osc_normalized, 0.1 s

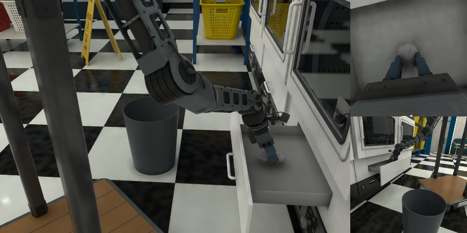R 751 -265 372, 33 -31 -89, -69 -72 0, 39. Camera -76 -755 1030, 55 68 -49, 77 -64 -2

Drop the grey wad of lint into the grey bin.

[-0.005, 0.011, 0.048, 0.000, 0.000, 0.000, 0.20]
